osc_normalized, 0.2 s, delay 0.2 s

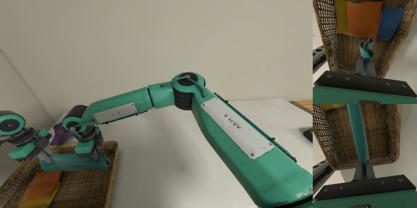R 430 231 174, -6 1 -100, 100 1 -6, 10. L 432 422 173, -7 -17 -98, 100 0 -7, 9. Base. Head -5 36. Camera 142 -4 646, 80 -7 -59, -9 -100 0

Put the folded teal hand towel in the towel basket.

[-0.026, 0.001, -0.132, -0.004, -0.010, 0.007, 0.91, -0.021, -0.003, -0.130, 0.000, 0.000, 0.000, 0.91, 0.000, 0.000, 0.000, 0.000, 0.000]
